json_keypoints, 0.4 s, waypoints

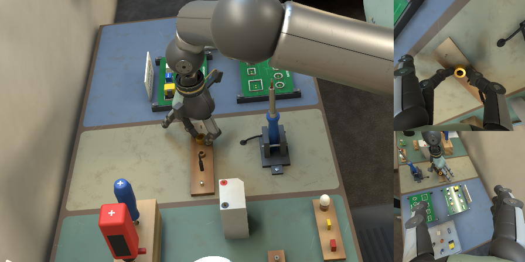R 476 -393 1140, 36 65 -67, 93 -33 17, 126, tips 0 -75 145, 23 74 147, 0 74 147, -23 74 147. L 494 -75 848, 0 -1 -100, -68 73 -1, 19, tips 0 20 144, 23 -90 139, 0 -16 146, -23 -91 139. Camera 454 727 1692, 4 -70 -72, -99 8 -13
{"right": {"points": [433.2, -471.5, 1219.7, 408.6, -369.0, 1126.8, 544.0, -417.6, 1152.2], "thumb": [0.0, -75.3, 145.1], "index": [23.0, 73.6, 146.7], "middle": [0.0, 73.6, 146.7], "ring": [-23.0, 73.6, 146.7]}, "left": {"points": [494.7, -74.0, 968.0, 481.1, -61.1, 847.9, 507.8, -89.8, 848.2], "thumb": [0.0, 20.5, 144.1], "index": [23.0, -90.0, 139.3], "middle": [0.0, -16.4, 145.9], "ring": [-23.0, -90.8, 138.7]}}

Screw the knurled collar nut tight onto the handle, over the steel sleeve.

{"right": {"points": [433.3, -471.4, 1219.6, 408.8, -369.0, 1126.7, 544.2, -417.6, 1152.3]}, "left": {"points": [482.7, -70.3, 1007.5, 475.4, -62.3, 887.3, 490.5, -81.3, 887.6], "thumb": [0.0, 11.1, 140.8], "index": [23.0, -87.2, 141.1], "middle": [0.0, -2.2, 139.9], "ring": [-23.0, -85.9, 141.6]}}
